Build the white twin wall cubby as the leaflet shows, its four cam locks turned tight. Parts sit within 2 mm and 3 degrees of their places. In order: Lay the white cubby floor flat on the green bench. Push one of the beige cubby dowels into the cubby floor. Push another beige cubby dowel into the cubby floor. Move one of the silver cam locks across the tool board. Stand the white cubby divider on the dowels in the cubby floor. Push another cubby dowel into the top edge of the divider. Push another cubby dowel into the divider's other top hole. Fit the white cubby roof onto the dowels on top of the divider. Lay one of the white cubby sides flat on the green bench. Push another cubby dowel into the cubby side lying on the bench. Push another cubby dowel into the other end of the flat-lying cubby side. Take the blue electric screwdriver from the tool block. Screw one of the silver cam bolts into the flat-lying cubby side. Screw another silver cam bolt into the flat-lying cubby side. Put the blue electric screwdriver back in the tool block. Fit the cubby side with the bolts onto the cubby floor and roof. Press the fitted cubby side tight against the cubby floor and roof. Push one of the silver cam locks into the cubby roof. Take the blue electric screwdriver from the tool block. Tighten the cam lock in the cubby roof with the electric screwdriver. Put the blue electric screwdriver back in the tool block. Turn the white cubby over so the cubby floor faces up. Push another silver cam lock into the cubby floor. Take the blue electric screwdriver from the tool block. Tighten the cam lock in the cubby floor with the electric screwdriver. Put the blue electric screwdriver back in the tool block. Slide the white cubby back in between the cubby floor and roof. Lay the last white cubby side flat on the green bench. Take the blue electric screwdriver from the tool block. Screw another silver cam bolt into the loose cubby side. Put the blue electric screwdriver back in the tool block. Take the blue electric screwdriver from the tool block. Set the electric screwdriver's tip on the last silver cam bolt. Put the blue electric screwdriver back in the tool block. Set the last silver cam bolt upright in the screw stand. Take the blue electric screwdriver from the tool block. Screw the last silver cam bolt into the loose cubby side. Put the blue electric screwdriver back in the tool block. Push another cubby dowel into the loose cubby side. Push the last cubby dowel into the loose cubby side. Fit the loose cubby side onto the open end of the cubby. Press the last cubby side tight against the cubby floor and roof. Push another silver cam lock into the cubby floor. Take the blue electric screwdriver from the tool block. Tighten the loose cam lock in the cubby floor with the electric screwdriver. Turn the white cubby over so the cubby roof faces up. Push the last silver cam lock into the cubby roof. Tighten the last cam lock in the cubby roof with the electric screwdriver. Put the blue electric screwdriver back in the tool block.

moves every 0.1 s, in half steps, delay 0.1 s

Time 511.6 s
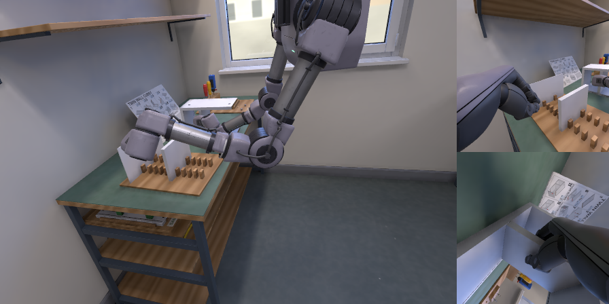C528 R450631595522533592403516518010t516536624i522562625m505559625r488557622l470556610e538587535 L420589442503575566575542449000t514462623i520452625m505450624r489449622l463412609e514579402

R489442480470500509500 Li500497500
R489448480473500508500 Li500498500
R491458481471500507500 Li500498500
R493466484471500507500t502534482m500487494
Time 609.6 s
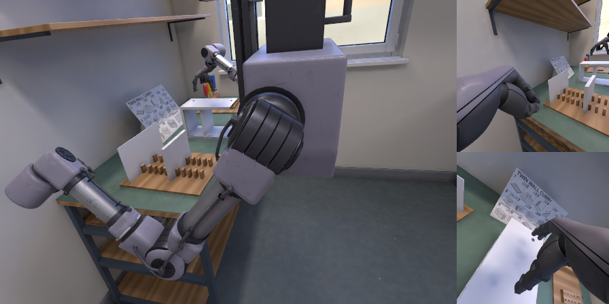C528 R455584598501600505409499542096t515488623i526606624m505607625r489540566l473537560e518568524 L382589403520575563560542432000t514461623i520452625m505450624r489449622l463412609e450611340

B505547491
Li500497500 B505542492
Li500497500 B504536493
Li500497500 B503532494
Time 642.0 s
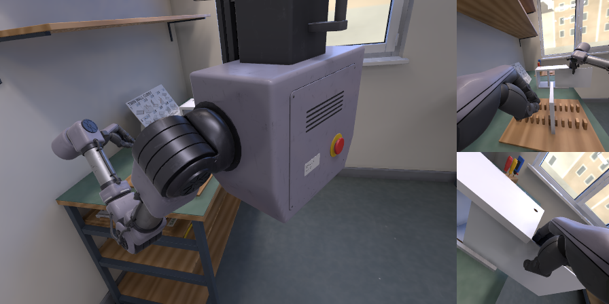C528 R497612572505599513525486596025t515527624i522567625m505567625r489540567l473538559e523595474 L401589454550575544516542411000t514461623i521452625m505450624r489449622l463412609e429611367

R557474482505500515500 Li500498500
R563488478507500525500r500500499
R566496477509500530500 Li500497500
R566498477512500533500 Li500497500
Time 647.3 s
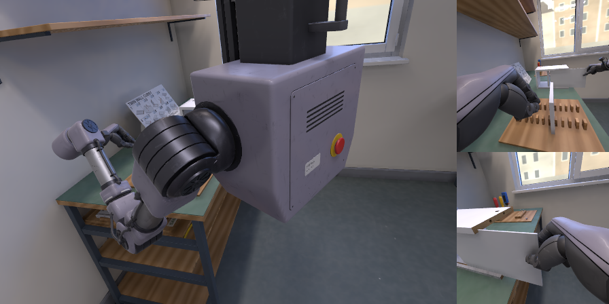C528 R515620566439571536536485592000t515538624i521552626m505551624r488542557l472539551e580610460 L401589454550575544516542411000t514461623i520452625m505450624r489449622l463412609e429611367

R462502513 Li500498500
R462502513 Li500498500
R462502513
R460502512 Li500497500
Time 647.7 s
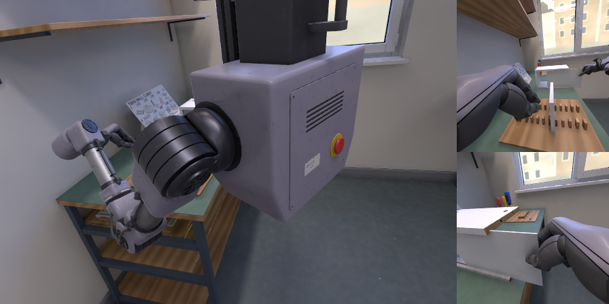C528 R507620569439571536536485592000t515538624i521552626m505551625r488543556l472540551e568612461 L402589454550575544516542411000t514461623i520452625m505450624r489449622l463412609e429611367

R462502513 Li500497500
R463502511 Li500497500
R463502511 Li500498500
R462502513 Li500498500
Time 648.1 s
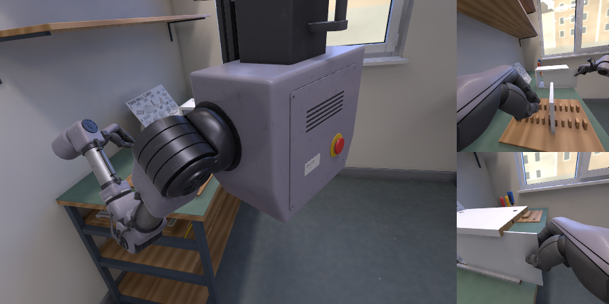C528 R499620572439571536536485592000t515538624i521552626m505552625r488543556l472540551e558613462 L402589454550575544516542411000t514461623i520452625m505450624r489449622l463412609e429611367

R462504513
R462502513 Li500497500
R468502510 Li500497500
R473502508 Li500497500
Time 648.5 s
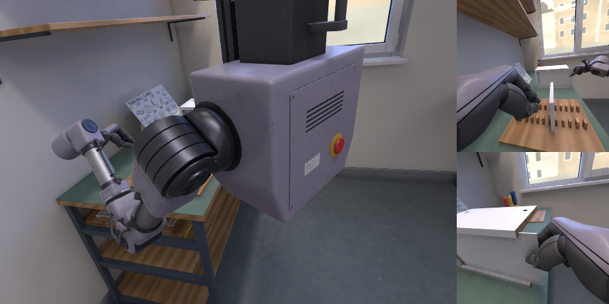C528 R491620574439571536536485592000t515538624i521552626m505552625r488543556l472540551e548612464 L401589454550575544516542411000t514461623i520452625m505450624r489449622l463412609e429611367

R480502507 Li500498500
R485502505 Li500498500
R488504504
R488502504 Li500497500
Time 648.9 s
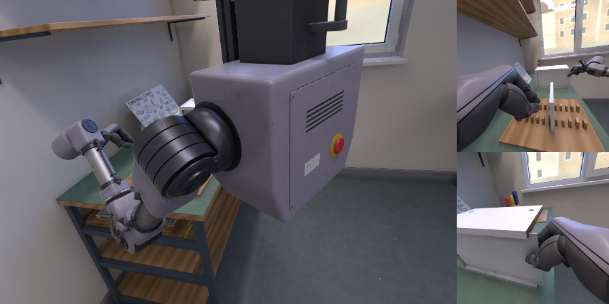C528 R487620576439571536536485592000t515538624i521552626m505552625r488543556l472540551e544611465 L401589454550575544516542411000t514461623i520452625m505450624r489449622l463412609e429611367

R488502502 Li500497500
R490504502 Li500497500
R493504501 Li500498500
R496502500 Li500498500
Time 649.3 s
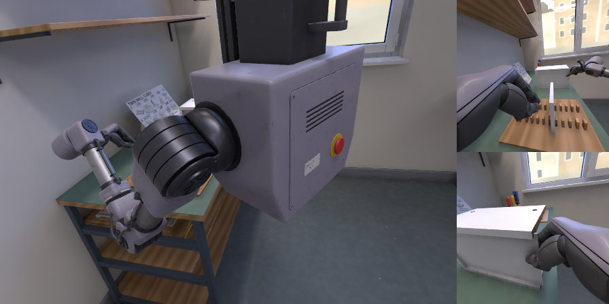C528 R486620576439571536536485592000t515538624i521552626m505552625r488543556l472540551e542610465 L401589454550575544516542411000t514461623i520452625m505450624r489449622l463412609e429611367

hold
Li500497500
Li500497500
Rt501505498i500496498m500499499 Li500497500
Rt501500500i500499500m500499500 Li500498500
Rt500499500i500501500m500501500 Li500498500
hold
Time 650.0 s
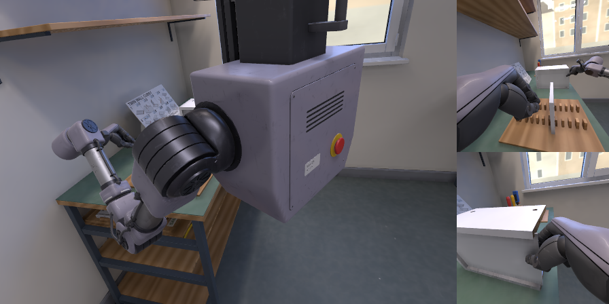C528 R485620576439571536536485592000t516537624i521553626m505552625r488543556l472540551e542610465 L401589454550575544516542411000t514461623i520452625m505450624r489449622l463412609e429611367

Rt500499500i500501500m500501500 Li500497500
Rt500499500i500501500m500501500 Li500497500
Rt500495500i501506500m500506500 Li500497500
Rt500491500i501511499m500510500r500498505l500499504 Li500498500
Rt500489500i501514500m500512500r500497506l501497505 Li500498500
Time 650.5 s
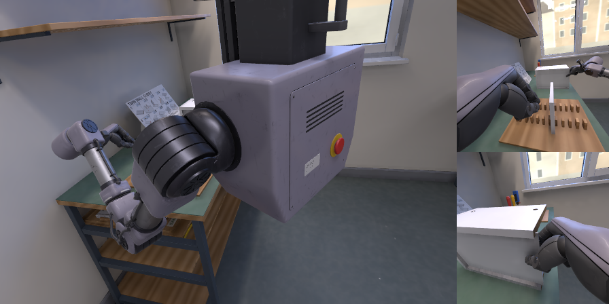C528 R485620576439571536536485592007t515534624i521556626m505556625r488543556l472540551e542610465 L401589454550575544516542411000t514461623i521452625m505450624r489449622l463412609e429611367

Rt500493500i501509499r500498508l501498506
Rl500499505 Li500497500
Rt500501500r500500504 Li500497500
Rl500500502 Li500497500
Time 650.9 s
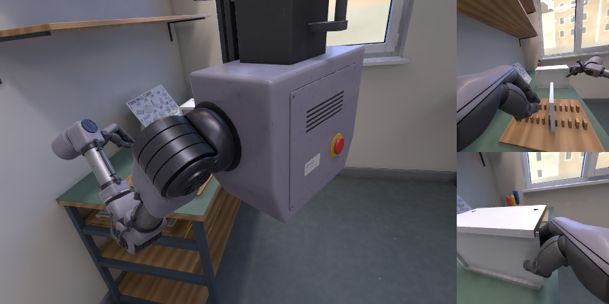C528 R485620576439571536536485592026t515526624i522567625m505566625r489540564l473538558e542610465 L401589454550575544516542411000t514461623i520452625m505450624r489449622l463412609e429611367

Rl500500501 Li500498500
Rl500500501 Li500498500
Ri500499500
Li500497500
Li500497500
Li500497500
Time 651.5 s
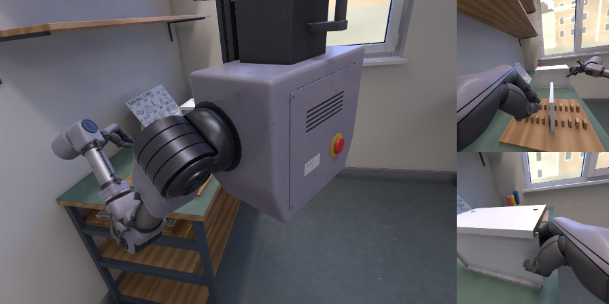C528 R485620576439571536536485592024t515527624i522567625m505566625r489540566l473538559e542610465 L401589454550575544516542411000t514461623i520452625m505450624r489449622l463412609e429611367

R512492496 Li500498500
R533478488 Li500498500
R548470483
R550472484 Li500497500
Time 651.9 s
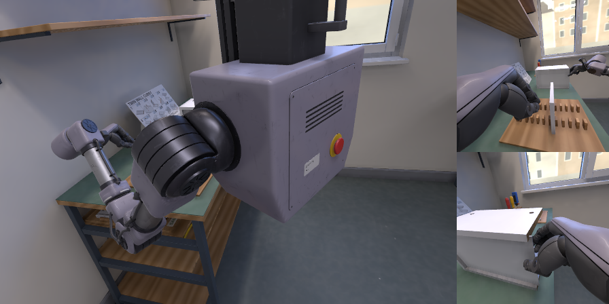C528 R491616574439571536536485592024t515527624i522567625m505566625r489540566l473538559e548611465 L401589454550575544516542411000t514461623i520452625m505450624r489449622l463412609e429611367

R538478487 Li500497500
R523486492 Li500497500
R510492496 Li500498500
Li500498500
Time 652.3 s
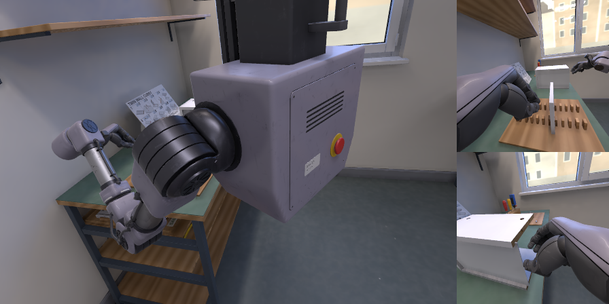C528 R497613572439571536536485592024t515527624i522567625m505566625r489540566l473538559e556611465 L401589454550575544516542411000t514461623i520452625m505450624r489449622l463412609e429611367

hold
Li500497500
Li500497500
Li500497500
Li500498500
Li500498500
hold
R512484492 L493516484496498500500t501499500i500495501m500499501r500498500l500501500
R537456479 L483546456485496500500t500507501i501487502m500491502r499491501l501506501
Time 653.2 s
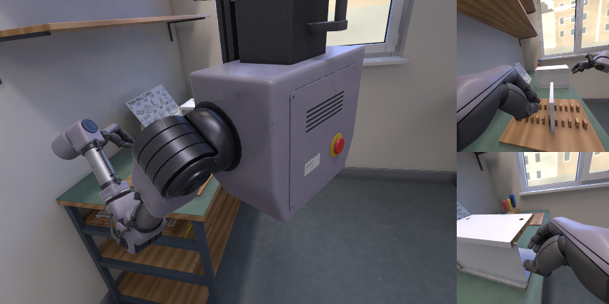C528 R498611572439571536536485592024t515527624i522567625m505566625r489540566l473538559e557611465 L401590453549576543516541410000t514462623i521452625m505450625r489449622l463412610e429611366

R546438473 L475570434478494500500t500515501i502480502m500488500r499484501l503512501
R531434483 L474578427476494501500t500517500i502478500m500483500r498482500l502512499
R495438502 L471576429476494501500m500487499r499488499l502510498
R457440526 L468574431476494501500t501505500m500490500l500502498
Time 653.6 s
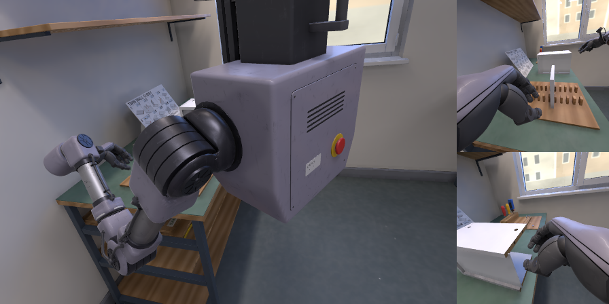C528 R504598569439571536536484592024t515527624i522567625m505566625r489540566l473538559e565607468 L396606438548582532521525405030t514477624i522431626m505434625r487431622l467428610e427615352

R450458527 L468574431476494501500r500498500l500500499
R472480515 L469576429476494501500
L473578428476494501500t500499500
L477576430476494501500t500499500i500501500
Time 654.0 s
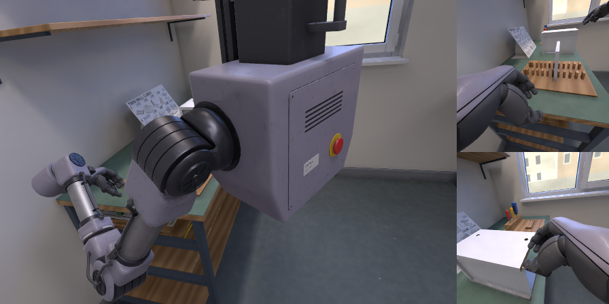C528 R497592572439571535536485592024t515527624i522567625m505566625r489540566l473538559e554605472 L389622422546586520525508404035t515478624i523428626m505429625r487429622l467428609e425616338

L479558446482494501500
L487528473491496501500
hold
hold
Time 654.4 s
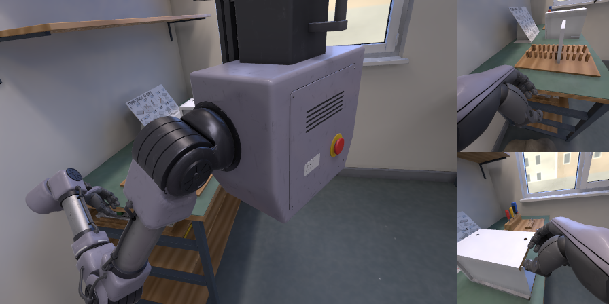C528 R497593572439571536536485592024t515527624i522567625m505566625r489540566l473538559e554605471 L387630415546588514528500404034t515478624i523429625m505429625r487429622l467428609e426616332

hold
hold
L500498500
R500494500 L500494500
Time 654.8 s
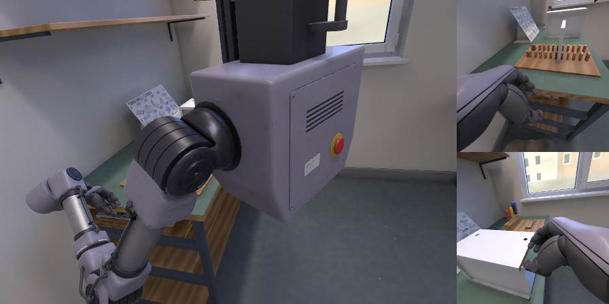C528 R497593572439571536536485592024t515527624i522567625m505566625r489540566l473538559e554605471 L387630415546588514528500404034t515478624i523429625m505429625r487429622l467428609e426616333

R500486500e499486502 L500486500e499486502
R500476500e500472500 L500476500e501474503
R499466502e500464500 L499468502e501464503
R500460500e499460502 L500460500e499460502
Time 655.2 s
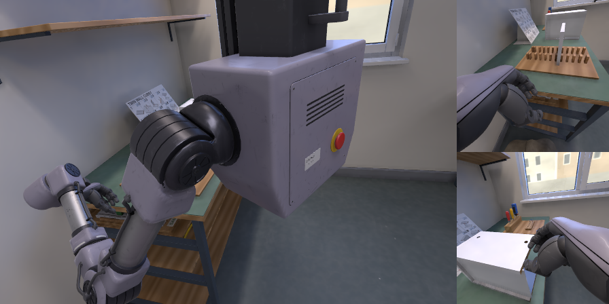C528 R497588572439571536536485592024t515527624i522567625m505566625r489540566l473538559e554601472 L387625415546588514528500404034t515478624i523429625m505429625r487429622l467428609e425611333

R500452500e498456504 L500450500e497456501
R500450500e498454504 L500450500e497456501
R500450500e498454504 L500452500e497456501
R500456500e499456502 L500456500e497458501
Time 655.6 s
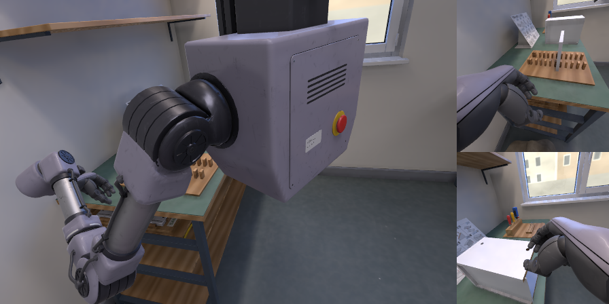C528 R497577572439571536536485592024t515527624i522567625m505566625r489540566l473538559e554591472 L387614415546588514528500404034t515478624i523429625m505429625r487429622l467428609e425602333

R500458500e499458502 L500458500e499458502
R500462500e500458500 L500462500e500458500
R500460500e500458500 L500460500e500458500
R500458500e499458502 L501458498e500458500
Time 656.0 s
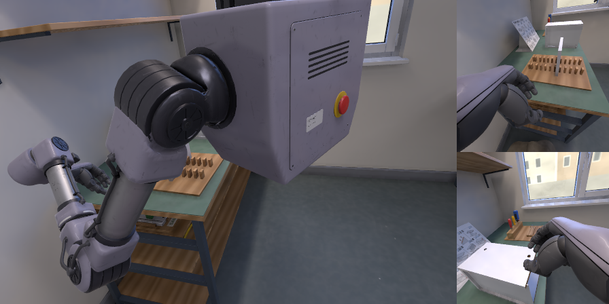C528 R497568572439571536536485592024t515527624i522567625m505566625r489540566l473538559e554582472 L387605415546588514528500404034t515478624i523429625m505429625r487429622l467428609e425593333

R500458500e500458500 L500458500e500458500
R500456500e500456500 L500458500e499458502
R500460500e500458500 L500462500e500460500
R500458500e500458500 L500458500e500458500
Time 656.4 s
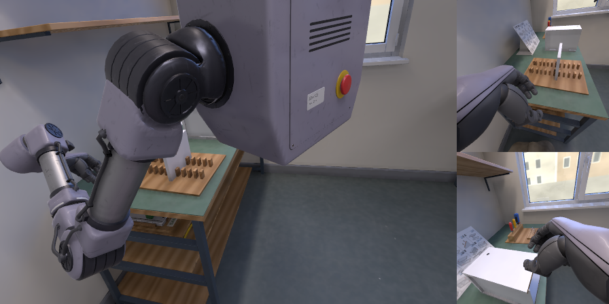C528 R497559572439571536536485592024t515527624i522567625m505566625r489540566l473538559e554573472 L387596415546588514528500404034t515478624i523429625m505429625r487429622l467428609e425584333

R500458500e500458500 L500458500e499458502
R500460500e500458500 L500458500e499458502
R500460500e500458500 L500460500e500458500
R500458500e500456500 L500458500e500456500
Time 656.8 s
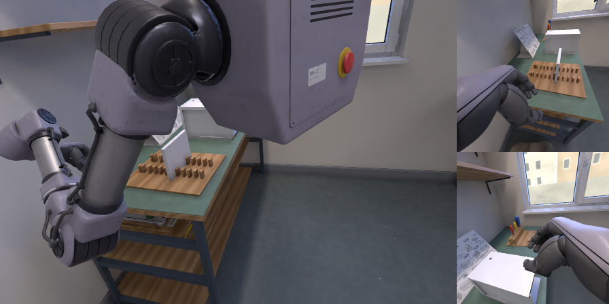C528 R497550572439571536536485592024t515527624i522567625m505566625r489540566l473538559e554564472 L387587415546588514528500404034t515478624i523429625m505429625r487429622l467428609e425575333

R500456500e500456500 L500458500e500456500
R500456500e500456500 L500456500e500456500
R500458500e500458500 L500458500e500458500
R500458500e500458500 L500458500e499458502
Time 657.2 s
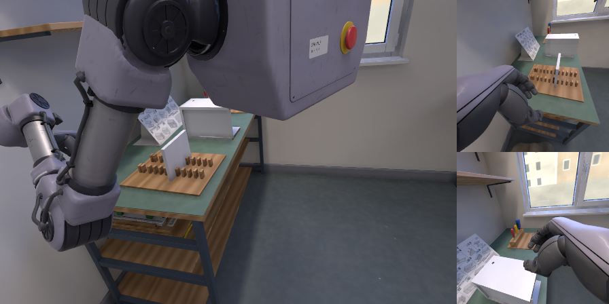C528 R497541572439571536536485592024t515527624i522567625m505566625r489540566l473538559e554555472 L387578415546588514528500404034t515478624i523429625m505429625r487429622l467428609e425565333

R500460500e500458500 L500460500e500458500
R500466500e501460498 L500466500e502460501
R500474500e502466496 L500474500e504464502
R500486500e501478498 L500484500e502478501
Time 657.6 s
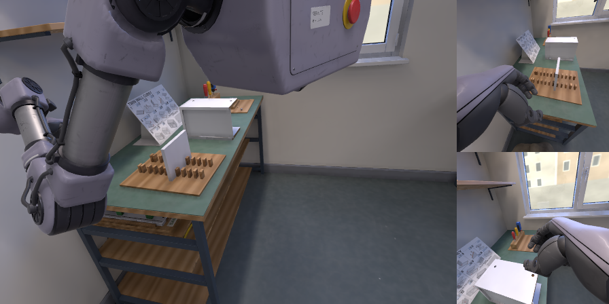C528 R497533572439571536536485592024t515527624i522567625m505566625r489540566l473538559e554546472 L386571415546588514528500404034t515478624i523429625m505429625r487429622l467428609e425557333

hold
hold
hold
R500496500
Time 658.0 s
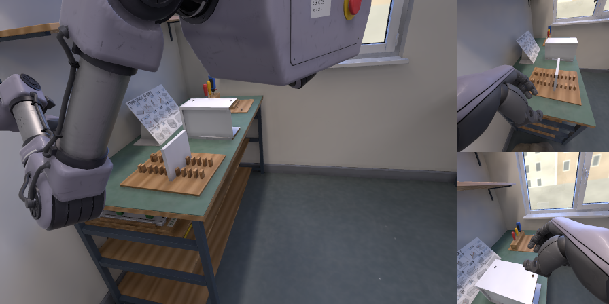C528 R497533572439571536536485592024t515527624i522567625m505566625r489540566l473538559e554545471 L387570415546588514528500404034t515478624i523429625m505429625r487429622l467428609e426556333

hold
hold
B501500495
B501499486
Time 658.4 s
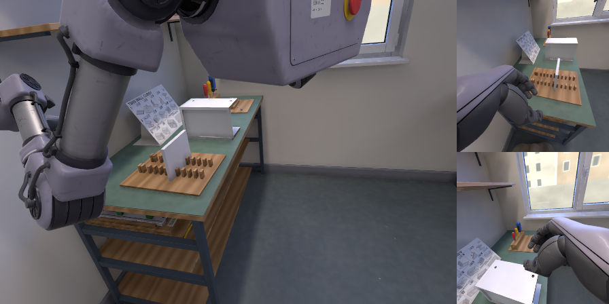C528 R498533572439571536536485592024t515527624i522567625m505566625r489540566l473538559e555545471 L387570416546588513527500404034t515478624i523429625m505429625r487429622l467428609e425556333

B502498477
B503498468
B504498459
B505497451
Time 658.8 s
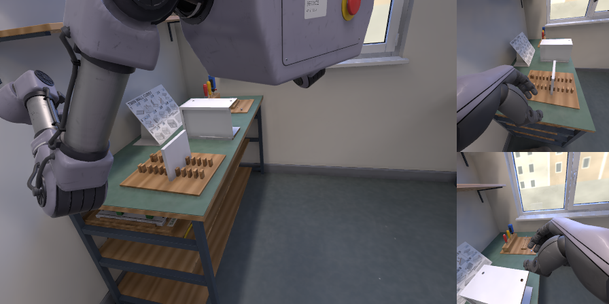C528 R517533575443571541545485588024t515527624i522567625m505566625r489540566l473538559e564545469 L391570429547588509518500402034t515478624i523429625m505429625r487429622l467428609e423556343

B506496444
B507496437
B507496432
B507496427
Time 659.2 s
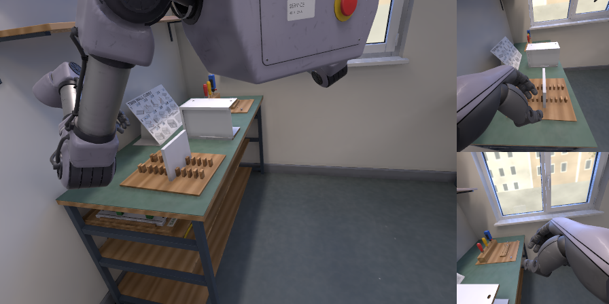C528 R554532575451571551560485579024t515527624i522567625m505566625r489540566l473538559e582545463 L405570455548588500500500400034t515478624i523429625m505429625r487429622l467428609e420556365

B508495423
B508495419
B508495418
B508495419
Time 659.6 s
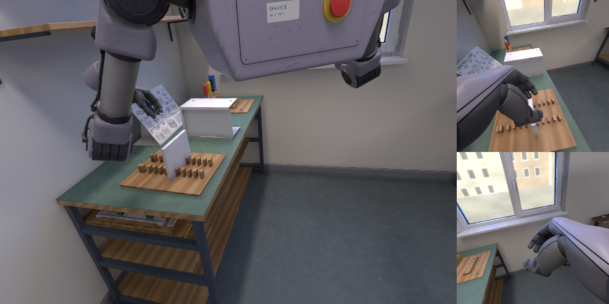C528 R602532565464571561577485562024t515527624i522567625m505566625r489540566l473538559e602545449 L428570483546588489476500403034t515478624i523429625m505429625r487429622l467428609e422556392

B508494418
B508494419
B508495423
B508496427
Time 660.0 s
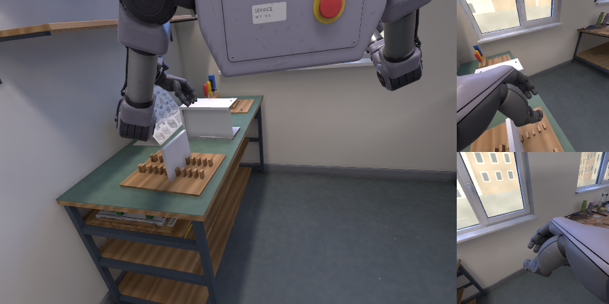C528 R647532544480571568589485542024t515527624i522567625m505566625r489540566l473538559e619545431 L459570506542588478454500411034t515478624i523429625m505429625r487429622l467428609e430556419

B507496430
B506496436
B506496442
B505497448
